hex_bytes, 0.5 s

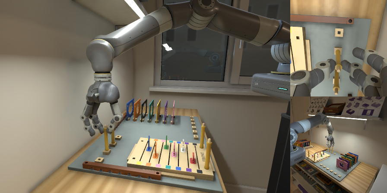R -148 241 560, 0 100 0, -98 0 20, 8, tips 0 -17 176, 30 37 178, 0 14 180, -30 37 178. Base. Camera 361, 0 21 98, 100 -1 0

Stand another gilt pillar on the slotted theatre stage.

8716A86AB7D97FF801FFF800800800800800800800800800800800800800800800
